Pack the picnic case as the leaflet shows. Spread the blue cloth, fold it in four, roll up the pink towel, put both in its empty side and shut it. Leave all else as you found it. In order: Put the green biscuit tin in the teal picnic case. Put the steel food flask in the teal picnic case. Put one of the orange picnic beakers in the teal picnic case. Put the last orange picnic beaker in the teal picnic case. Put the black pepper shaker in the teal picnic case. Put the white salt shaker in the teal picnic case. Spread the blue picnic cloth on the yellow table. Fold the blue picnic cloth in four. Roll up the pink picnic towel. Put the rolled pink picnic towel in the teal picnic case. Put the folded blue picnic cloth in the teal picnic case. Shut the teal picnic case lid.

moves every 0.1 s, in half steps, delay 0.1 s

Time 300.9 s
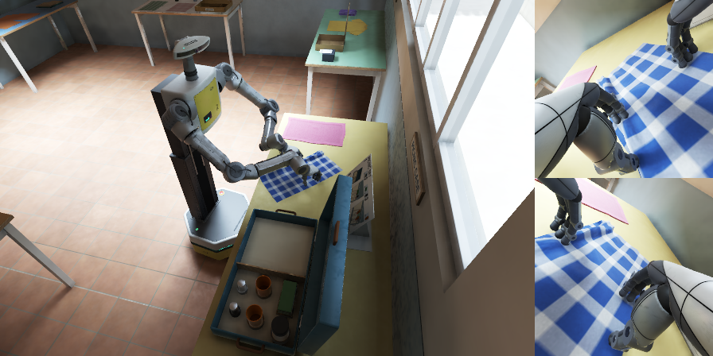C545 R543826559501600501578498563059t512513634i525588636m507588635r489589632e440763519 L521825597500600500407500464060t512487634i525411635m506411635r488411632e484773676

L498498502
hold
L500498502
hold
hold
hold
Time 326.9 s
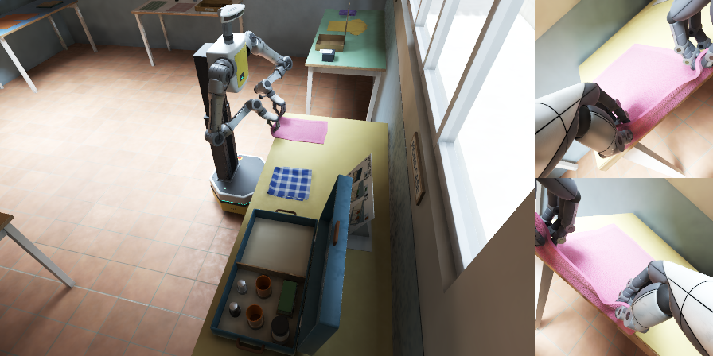C545 R491818681500600501600500491000t519549632i525564636m507560634r489555632e397794633 L502818724500600500408500540000t518452631i525436635m507439635r489442632e514765815

R531512492503508537500t504533480r500499500 L534512491514492532500t504469482
R534516491505508537500t504533480 L533516493514490532500t504468482i498523490m498514493r500502500
R534518491505508535500t504533480m499488494 L535518493513490534500t504468482e532466484
R532518488505510535500t504533480 L535520493513490534500t504468482
R532520488505510535500t504533480 L535520493513490534500t504468482m498514493
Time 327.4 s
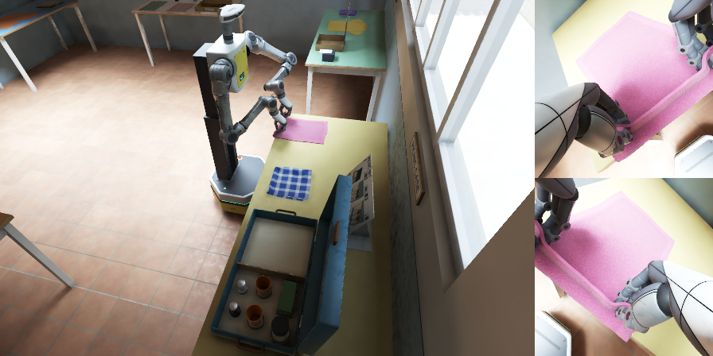C545 R499821679468595505594532486000t519549632i527562636m507560634r489554632e418798640 L510821722470595510411468532000t518453631i523437635m507440636r489444632e522758812

R523514491t503530483i494476489m499489495r500501500 L527514494507494519500t503471484i499521491m499513494r500499500
R511504495497498492500t501514493i495487494m499495498r500505500 L512504498497502492500t501486494i500512496m500505497r500496500
R498498498494494469500t499496501i498497498m499501500r500508500e464496469 L500498502490508472500t499504501i500502499m501497499r500492500
R492496499493492461500t497486502i500503499m500507501r500511500 L494498503487508464500t498514503i499496501m500492500r500491499
R494500499493490463500t498488503i500499499m501504501r500505500 L498498502489508466500t498512504i499499501m500496500r500495500
